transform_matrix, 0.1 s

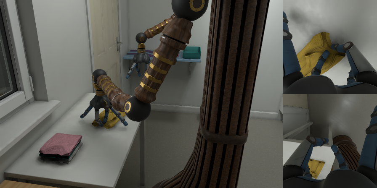R 412 -610 930, -1 0 -100, -81 58 1, 20, tips 0 -20 179, 146 0 158, 0 20 179, -146 0 158. L 538 -35 818, 0 0 -100, 17 98 0, 15, tips 0 19 178, 145 0 158, 0 -16 177, -142 0 161. Base. Camera 85 1178 1521, 17 -91 -38, -98 -18 -1
right matrix: -0.583 -0.812 -0.006 0.412 -0.812 0.583 0.003 -0.610 0.001 0.006 -1.000 0.930; gripper: 0.020; thumb: 0.000 -0.020 0.179; index: 0.146 0.000 0.158; middle: 0.000 0.020 0.179; ring: -0.146 0.000 0.158
left matrix: -0.985 0.175 -0.001 0.538 0.175 0.985 -0.001 -0.035 0.001 -0.001 -1.000 0.818; gripper: 0.015; thumb: 0.000 0.019 0.178; index: 0.145 0.000 0.158; middle: 0.000 -0.016 0.177; ring: -0.142 0.000 0.161
base: 0.000 0.000 0.000

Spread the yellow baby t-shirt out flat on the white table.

left matrix: -0.985 0.175 -0.001 0.537 0.175 0.985 -0.002 -0.037 0.001 -0.002 -1.000 0.816; gripper: 0.009; thumb: 0.000 0.013 0.175; index: 0.144 0.000 0.159; middle: 0.000 -0.011 0.174; ring: -0.145 0.000 0.158
